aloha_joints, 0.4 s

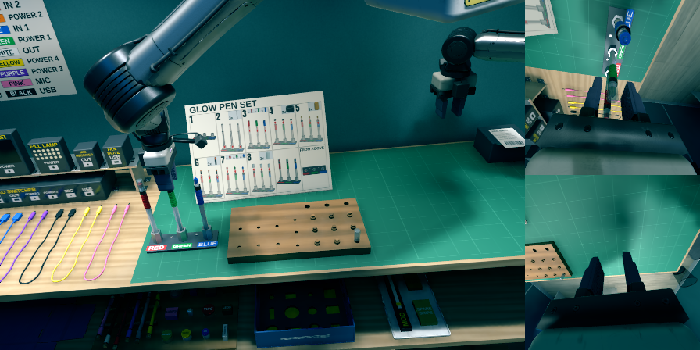R joints -25 32 -19 125 18 -89 55, 210 -260 249, 0 0 -100, -39 -92 0, 32. L joints 22 55 -53 78 60 -60 -100, 415 468 205, 0 0 -100, -88 48 0, 32. Torso joints 704. Base. Camera -465 608 770, 75 -34 -56, -47 -88 -9
[0.377, 0.963, -0.924, 1.356, 1.039, -1.055, -1.752, 0.34, -0.443, 0.551, -0.325, 2.181, 0.316, -1.556, 0.951, 0.34, 0.704, 0.000, 0.000, 0.000]

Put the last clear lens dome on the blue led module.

[0.321, 0.941, -0.817, 1.368, 1.002, -1.107, -1.127, 0.34, -0.443, 0.551, -0.326, 2.181, 0.316, -1.556, 0.951, 0.34, 0.704, 0.000, 0.000, 0.000]
